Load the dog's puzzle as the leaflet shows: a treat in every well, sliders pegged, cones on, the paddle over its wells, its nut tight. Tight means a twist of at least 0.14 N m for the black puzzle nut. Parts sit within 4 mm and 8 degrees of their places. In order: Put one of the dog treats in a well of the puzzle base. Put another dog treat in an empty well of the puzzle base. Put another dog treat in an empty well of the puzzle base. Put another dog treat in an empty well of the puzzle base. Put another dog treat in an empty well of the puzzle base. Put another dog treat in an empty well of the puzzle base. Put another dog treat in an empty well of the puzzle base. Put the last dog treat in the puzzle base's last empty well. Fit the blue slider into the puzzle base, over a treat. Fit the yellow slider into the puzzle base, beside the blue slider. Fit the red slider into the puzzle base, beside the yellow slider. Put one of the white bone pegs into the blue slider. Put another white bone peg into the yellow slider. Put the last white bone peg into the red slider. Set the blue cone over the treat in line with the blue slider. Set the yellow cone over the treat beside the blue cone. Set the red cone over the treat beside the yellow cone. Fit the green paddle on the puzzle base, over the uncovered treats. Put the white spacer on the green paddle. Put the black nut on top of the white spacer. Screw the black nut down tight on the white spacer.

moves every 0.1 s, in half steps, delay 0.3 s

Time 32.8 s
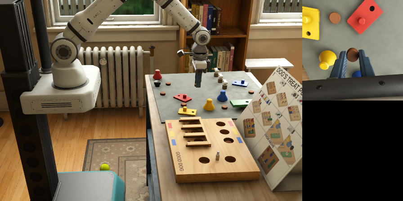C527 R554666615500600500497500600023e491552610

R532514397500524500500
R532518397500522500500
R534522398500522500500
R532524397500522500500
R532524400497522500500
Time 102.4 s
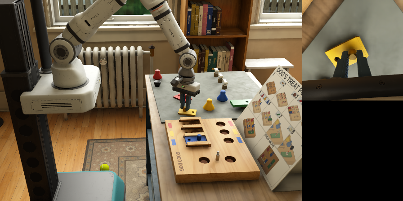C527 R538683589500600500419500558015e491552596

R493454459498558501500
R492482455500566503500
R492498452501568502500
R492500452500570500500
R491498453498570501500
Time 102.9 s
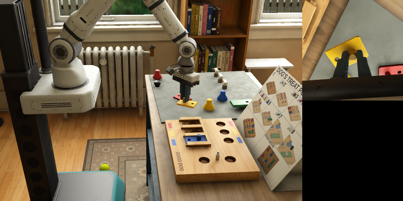C527 R536668583501600500438500579015e482544595

R492498452498570501500
R493498449498570501500
R491498451500570500500
R489500452500570500500
R491500451498570501500
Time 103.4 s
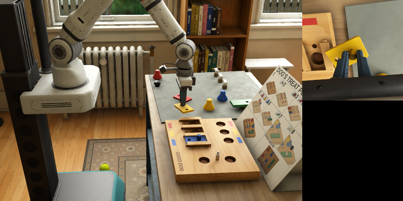C527 R533667572500600500491500600015e480543588

R492500452498570501500
R492498452499570498500
R491498451499568498500
R491500451500568500500
R492500452498570501500
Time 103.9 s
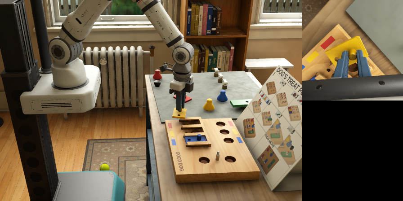C527 R529667559500600500553500584015e478543582

R492500452498570501500
R491498451500570500500
R491500451500570500500
R492506452500568500500
R492516455500564500500
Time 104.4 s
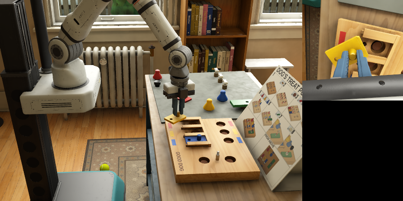C527 R526666546500600499596500530015e475544576

R494528467500546500500
R498536481500526500500
R502526493498512501500
hold
R503502497500500500500
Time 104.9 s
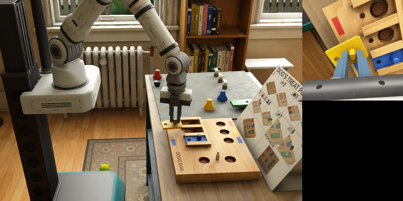C527 R522668534500600500596500473015e475546569

hold
hold
R504502499
hold
R503510497
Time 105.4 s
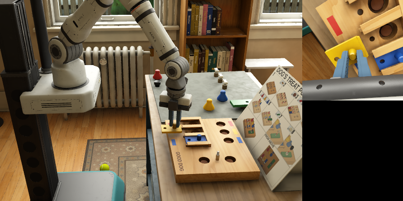C527 R522671533500600499595500468015e476548568

R503522497
R506528498
R509522498
R517514499
R521508501
R521508501
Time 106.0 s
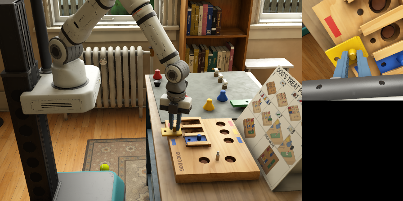C527 R522674533500600500595500468015e477550567

hold
hold
hold
R522506502
R542506502
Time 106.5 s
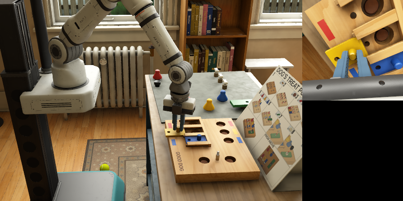C527 R526675533500600500595500468015e479551567

R557504503
R559504504
R557504503
R549504504
R538504503
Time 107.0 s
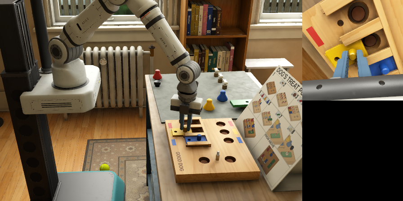C527 R534675534500600500595500468015e483554567

R527504501
R516504500
hold
hold
R506504501500500500510
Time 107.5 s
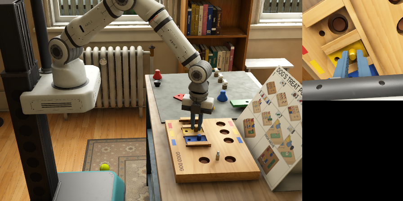C527 R543675534500600499595500468015e488560568

hold
hold
hold
hold
R503502497
hold
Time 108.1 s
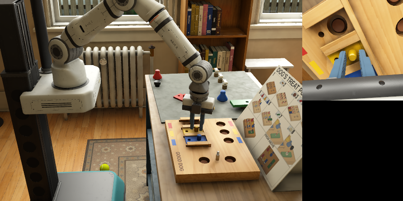C527 R543675535500600499595500468024e488560568

hold
hold
hold
R505502496
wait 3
R503480500500498500507
R503458507500496500500
R503456542500486500500
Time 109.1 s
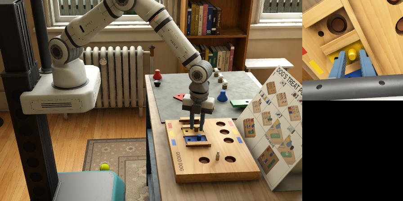C527 R543675534500600499595500468025e488560568

R500472577501476502500
R501490600501468502500
R500504605500464500500
R500512608500464500500
R498512609501464502500
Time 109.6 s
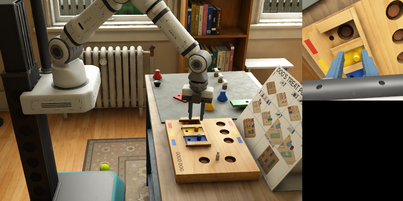C527 R543667543500600499597500478032e485553574

R498512609501464502500
R498512609503464500500
R500512611503464500500
R501512610500466500500
R498512609500466500500
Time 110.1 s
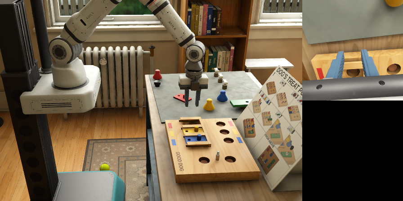C527 R542668572500600499599500511032e485548589

R498512609501464502500
R500512608501464502500
R500512602501466502500
R500510582502474499500
R501506558502482499500
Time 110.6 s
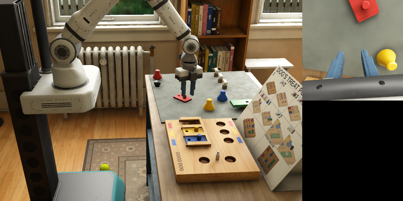C527 R541671599500600499592500539032e486547604

R504504530
R506504511501496502500
hold
R504502499
hold
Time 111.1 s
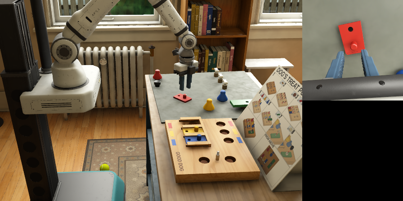C527 R540673620500600499580500560032e487548614

hold
R504502502
hold
hold
hold
R504524502500498500500
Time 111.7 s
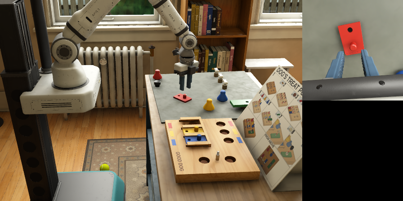C527 R541673620500600500579500561032e487548614

R505546503500494500500
R505554503
R506544501
R503526500
hold
hold
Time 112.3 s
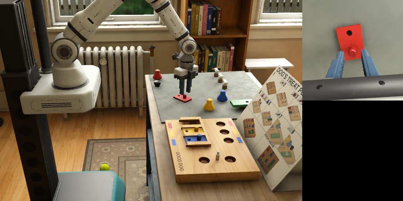C527 R541680621500600500578500563032e490552615

R504504499
R504504499
hold
R503502500500500500468
hold
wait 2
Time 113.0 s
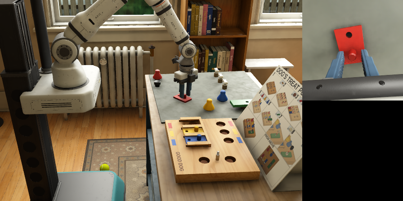C527 R541683621500600500578500563032e492554615

hold
hold
hold
hold
hold
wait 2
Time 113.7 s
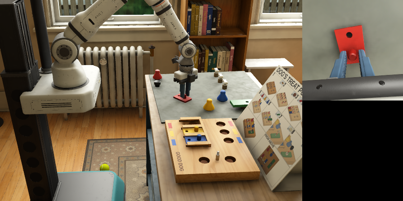C527 R541683621500600500578500563018e492554615

hold
R503480495500498500500
R500458484500494500500
R491452451500484500500
R482464417500472500500
R478478397501464502500
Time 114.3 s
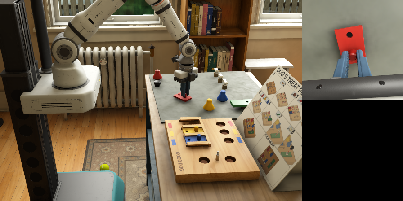C527 R541680620500600500577500564015e491553615

R477484392498462501500
R476486391498462501500
R476488391498462501500
R478488390500462500500
R478488390500462500500
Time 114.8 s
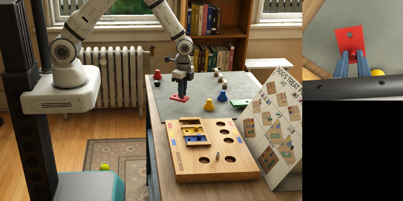C527 R534671597500600500556500583015e484545603

R475486389498464501500
R475488389498464501500
R476494391500462500500
R478502397500464500500
R487518426498474501500
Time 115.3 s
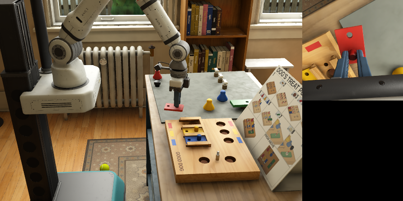C527 R526667567500600500525500597015e477541588

R495530458497486500500
R502526483
R502512493500498500500
hold
hold
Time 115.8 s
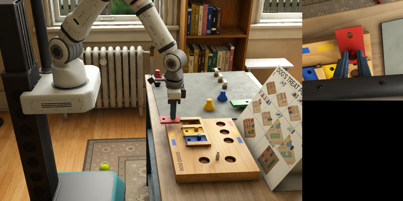C527 R521671548500600500502500600015e475543576

R503516500
R503528500500498500500
R507528499
R513518500
R518508501
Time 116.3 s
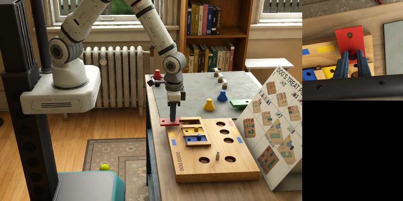C527 R521673548500600500501500600015e476544575

R521506501
R518506501
hold
hold
hold
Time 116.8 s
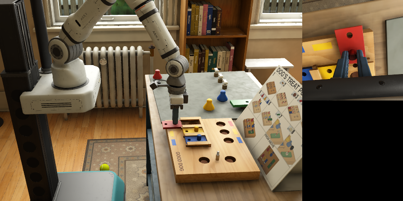C527 R524675548500600499500501600015e479547575

R524506501
R544506503
R557504503
R558504505
R557504503
R549504504
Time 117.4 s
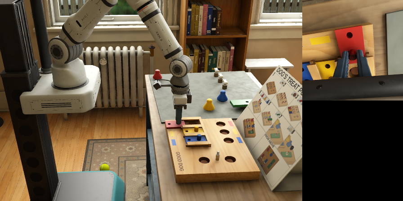C527 R529675549500600500500500600015e481549575

R538504503
R527504501
hold
R508504501
hold
